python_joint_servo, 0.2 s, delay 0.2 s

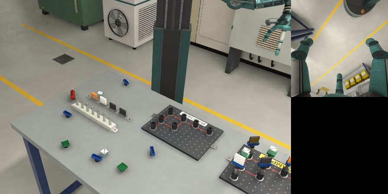R joints -79 59 49 -42 -109 -95, 253 536 1134, 0 0 -100, -94 35 0, 148, tips 0 -84 153, 73 42 153, -73 42 153. Torso joints 832. Base. Camera 1647 7 1768, -81 -8 -59, -11 99 2
arm.servo_j([-1.382, 1.025, 0.856, -0.737, -1.910, -1.650])
arm.gripper.move(0.148)
arm.move_thumb(0.000, -0.084, 0.153)
arm.move_index(0.073, 0.042, 0.153)
arm.move_middle(-0.073, 0.042, 0.153)
torso.move(0.832)
base.move(0.000, 0.000, 0.000)

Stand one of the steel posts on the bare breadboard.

arm.servo_j([-1.367, 1.032, 0.833, -0.728, -1.897, -1.646])
base.move(0.036, 0.000, -0.002)
